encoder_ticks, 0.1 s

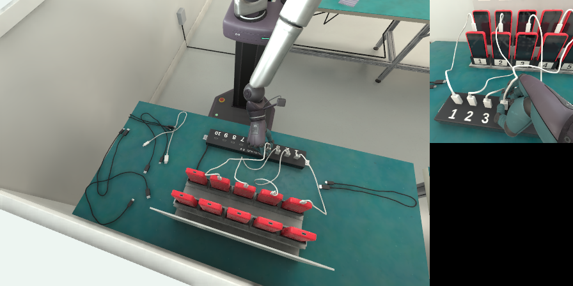R joints -37 64 -26 106 156 44 -94, 576 213 41, 12 59 -80, 98 -19 1, 0, tips 18 36 106, 19 55 109, 6 45 63, -10 43 56, -22 42 51. Torso joints 743. Base. Camera 935 135 754, -42 -18 -89, -29 96 -6
1623,2778,1748,3254,3824,2548,977,0,18,36,106,19,55,109,6,45,63,-10,43,56,-22,42,51,743,0,0,2048

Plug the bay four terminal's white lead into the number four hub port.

1622,2778,1748,3255,3825,2549,976,4,18,30,107,18,64,108,6,45,71,-9,40,63,-21,40,58,743,0,0,2048
